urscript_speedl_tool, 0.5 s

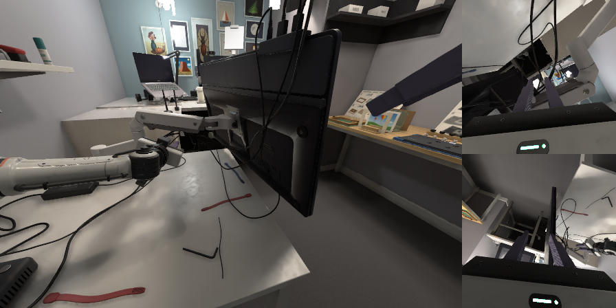R 251 29 247, -12 66 74, -93 18 -31, 56. L -237 227 572, -13 17 98, -91 -41 -5, 30. Base. Head 7 26. Camera 400, 0 44 90, 100 0 0

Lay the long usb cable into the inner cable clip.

speedl(in_tool([0.000, 0.000, 0.000, 0.00, 0.00, 0.00]), a=5) # right
rq_move(144) # right
speedl(in_tool([0.000, 0.000, 0.000, 0.00, 0.00, 0.00]), a=5) # left
rq_move(255) # left
set_base([0.000, 0.000, 0.000])
set_head([0.00, 0.00])
